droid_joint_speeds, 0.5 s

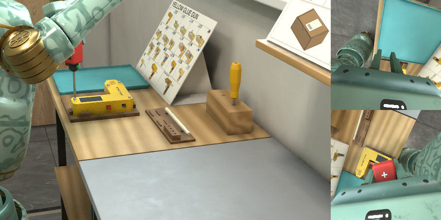R joints 137 2 -85 112 -110 137 -49, 341 -24 231, 13 -37 -92, -95 -30 -1, 42. L joints 113 61 -78 124 -124 128 90, 443 259 160, 0 0 -100, 94 -33 0, 25. Torso joints 178. Base. Camera -347 -1388 616, 56 75 -36, 81 -59 2

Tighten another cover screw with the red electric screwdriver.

[-0.03, 0.00, -0.01, 0.02, -0.01, -0.02, 0.03, 0.71, 0.00, 0.00, 0.00, 0.00, 0.00, 0.00, 0.00, 0.78, 0.000, 0.000, 0.000, 0.000]
